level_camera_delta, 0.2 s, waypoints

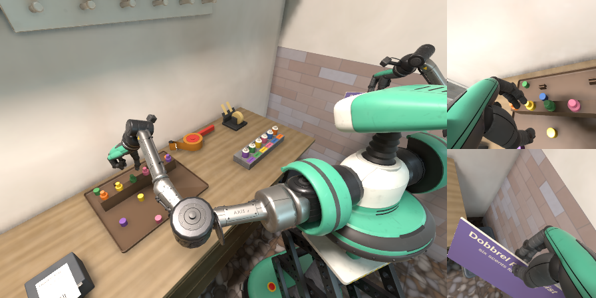R 681 375 855, 0 100 0, -1 0 100, 0, tips 16 39 124, 24 53 126, 7 52 125, -10 43 56, -22 42 51. L -346 533 543, 1 100 0, 98 -1 -20, 42, tips 15 -18 125, 24 -75 126, 6 -75 125, -10 -40 66, -21 -39 60. Base. Camera 717, 1 63 77, 100 -2 0

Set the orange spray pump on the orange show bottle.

R500500500t502519492i497490496m499490495r500499500l500500500 L412527457499491501501t500500500i500499500m500501500r500500500l500500500 B500500499
